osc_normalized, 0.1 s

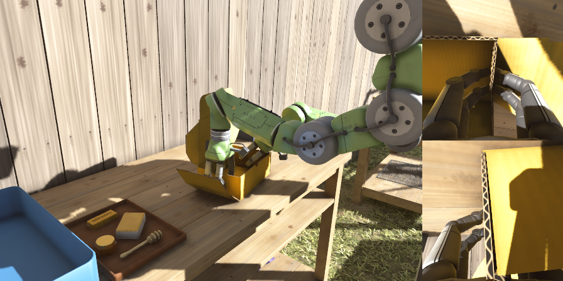R 517 -109 35, 67 7 -74, -2 100 8, 3, tips 18 -11 144, 18 8 142, -18 9 145, -18 -10 142. L 492 118 36, 0 0 -100, -1 100 0, 1, tips 17 6 145, 18 -10 144, -18 -8 144, -18 9 143. Base. Camera 30 887 480, 51 -80 -32, -84 -54 0

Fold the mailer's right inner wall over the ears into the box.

[-0.001, 0.001, -0.005, 0.000, 0.000, 0.000, 1.00, 0.000, 0.000, 0.000, 0.000, 0.000, 0.000, 0.000, 0.000, 0.000, 0.000, 0.000, 0.000, 0.000, 0.000, 0.000, 0.000, 0.000, 0.000, 0.93, -0.001, 0.006, 0.002, 0.000, -0.008, 0.001, 0.000, -0.010, 0.000, 0.000, 0.010, 0.000, 0.000, 0.000, 0.000]
